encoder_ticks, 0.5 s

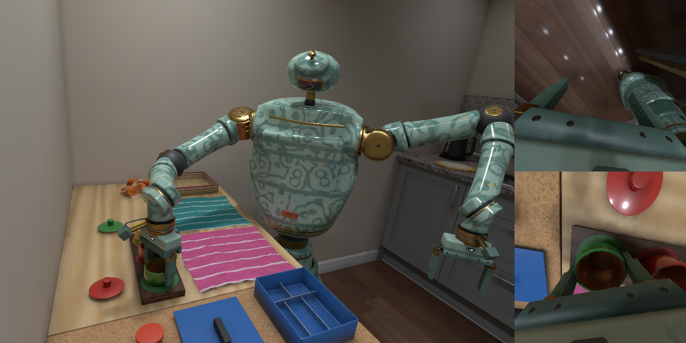R joints 69 31 -61 73 99 -114 93, 577 -237 44, 1 0 -100, -35 -94 0, 76. L joints 11 116 -44 121 107 -49 31, 286 497 76, 0 0 -100, 0 -100 0, 110. Torso joints 300. Base. Camera 1156 176 537, -92 -29 -28, -33 94 10
2828,2401,1351,2882,3176,754,3101,76,2172,3363,1545,3430,3271,1487,2406,110,300,0,0,2048

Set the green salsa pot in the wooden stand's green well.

2827,2402,1351,2883,3176,754,3102,92,2172,3363,1544,3430,3271,1487,2406,110,300,0,0,2048
